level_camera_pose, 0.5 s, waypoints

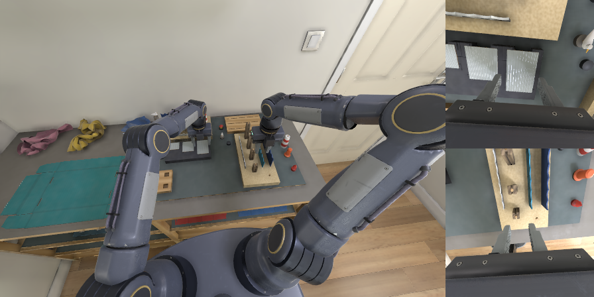R 163 554 423, 0 100 0, 100 0 9, 32. L -110 676 560, 0 100 0, 99 0 12, 67. Base. Head -13 52. Camera 746, 0 79 61, 100 0 0
R541639356500600500600500509032 L472669390500600500599500512067 B500500500 E500500

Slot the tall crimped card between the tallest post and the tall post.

L473670390500600500599500512067
